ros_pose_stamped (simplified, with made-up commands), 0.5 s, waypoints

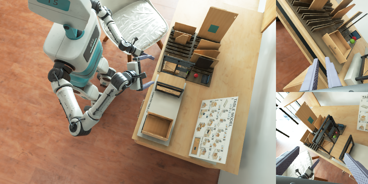R 505 -71 501, 38 65 -66, 35 -76 -55, 128. L 456 238 42, 82 14 -55, 55 -48 69, 19. Base. Camera 581 -513 1482, -10 30 -95, 96 29 -1
right_pose: {position: {x: 0.5053, y: -0.0706, z: 0.5008}, orientation: {x: -0.906, y: -0.102, z: -0.246, w: 0.329}}
right_gripper: {position: 0.1280}
left_pose: {position: {x: 0.4556, y: 0.2382, z: 0.0425}, orientation: {x: 0.740, y: 0.478, z: 0.435, w: 0.185}}
left_gripper: {position: 0.0191}
base: {forward: 0.0000, left: 0.0000, turn_left: 0.000}

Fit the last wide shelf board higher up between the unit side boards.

right_pose: {position: {x: 0.5052, y: -0.0705, z: 0.5008}, orientation: {x: -0.906, y: -0.102, z: -0.246, w: 0.329}}
left_pose: {position: {x: 0.4746, y: 0.3314, z: 0.0501}, orientation: {x: 0.569, y: 0.632, z: 0.340, w: 0.402}}
